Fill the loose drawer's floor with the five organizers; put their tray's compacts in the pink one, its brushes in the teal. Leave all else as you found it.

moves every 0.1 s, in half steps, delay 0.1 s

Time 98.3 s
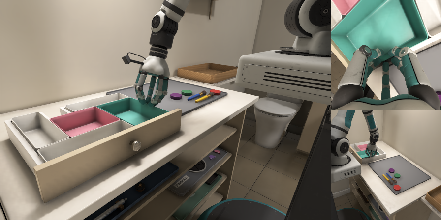C522 R488555406480596478559529575030t500478646i520494647m515519648r486519648l480494647e555410407

R524460542505500496500t500491501i509497500m504506499r496506499l491497500
R534474570508502492500t500489500i511496500m504506498r496506498l489497500
R541490589510502492500t500489500i512496500m505508499r495507499l489496500
R543498597511502491500t500490500i511496500m506508500r494508500l489496500
R545500598511502489500m504506500r496506500
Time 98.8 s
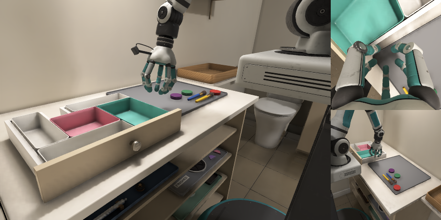C522 R495549421484597483561523576051t500466647i531490647m519526647r481527647l469490647e563407410

R545500598511502489500
R545498598511502491500
R546498600511502491500
R547502597511502489500
R544512594511502489500
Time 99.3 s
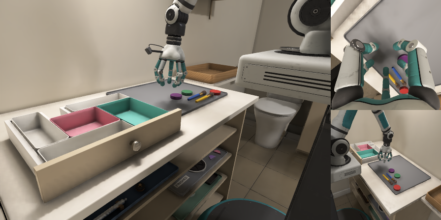C522 R509549451494600493564509576064t500460647i539487647m523532647r477533647l461487647e566407418

R539524588510502492500
R533544569508500494500
R524560546
R513554525504500498500
R506536508
